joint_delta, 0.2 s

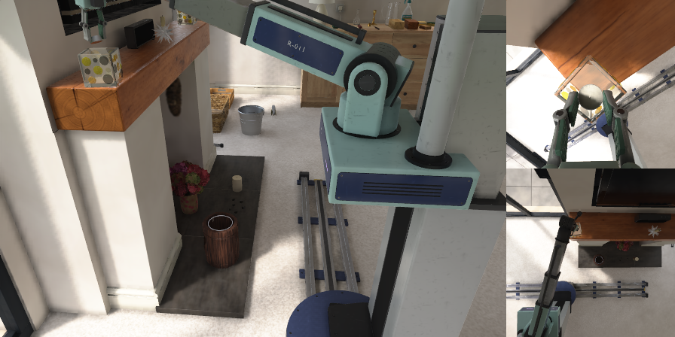R joints 19 107 198 198 -2 -99 15, 850 -286 1196, 12 -8 -99, -57 -82 0, 36. Torso joints 678. Base. Camera 242 876 1395, 9 -87 -49, -100 -10 -1

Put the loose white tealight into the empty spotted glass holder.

R500481496496499519506497
